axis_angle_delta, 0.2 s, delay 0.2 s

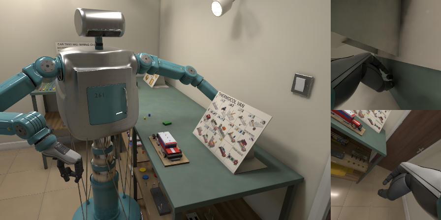R 447 -273 113, 0 0 -100, 69 72 0, 8, tips 16 30 124, 15 63 125, 7 44 75. L 441 671 15, 47 38 -80, -68 73 -5, 14, tips 15 -26 124, 15 -67 125, 7 -43 74. Base. Camera 1118 -401 600, -74 57 -35, 60 80 4

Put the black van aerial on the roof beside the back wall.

right position: 0.0 0.0 0.0; gripper: 0.8; thumb: 0.0 0.0 0.0; index: 0.0 0.1 0.0; middle: 0.0 0.0 0.0
left position: 0.0 0.0 0.0; gripper: 0.7; thumb: 0.1 -0.5 0.0; index: 0.0 0.5 0.0; middle: 0.0 0.0 0.0
base: 0.0 0.0 0.0
